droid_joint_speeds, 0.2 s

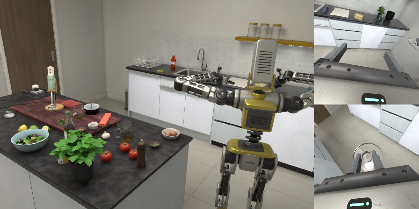R joints 143 60 -117 133 -93 47 46, 422 -123 300, 65 44 -62, 56 -83 0, 31. L joints 138 79 -123 135 -111 31 40, 454 182 305, 78 -53 -34, -56 -83 0, 110. Torso joints 473. Base. Camera -1575 283 831, 91 21 -36, 24 -97 3

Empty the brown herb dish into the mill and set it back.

[-0.01, 0.00, 0.00, -0.01, 0.00, -0.01, -0.01, 0.81, 0.00, -0.01, 0.00, -0.01, 0.02, 0.00, -0.02, 0.00, 0.000, 0.253, 0.011, 0.47]
